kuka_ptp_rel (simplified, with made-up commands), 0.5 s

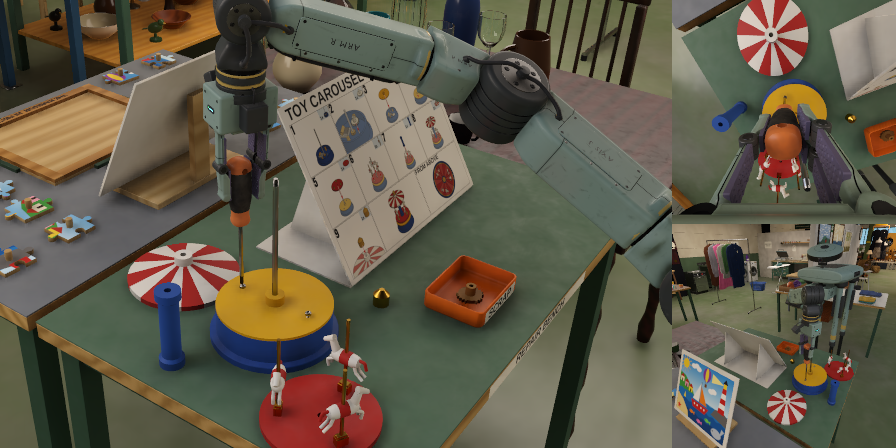R joints -2 119 -94 48 -67 105 67, 785 297 227, 4 0 -100, -26 -96 -1, 31. Torso joints 619. Base. Camera -20 1034 835, 55 -65 -52, -74 -67 4

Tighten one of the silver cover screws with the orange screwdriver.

PTP_REL {A1 -0.64, A2 -2.76, A3 5.16, A4 -2.39, A5 -3.32, A6 2.43, A7 -61.56}
GRIP(22.7)
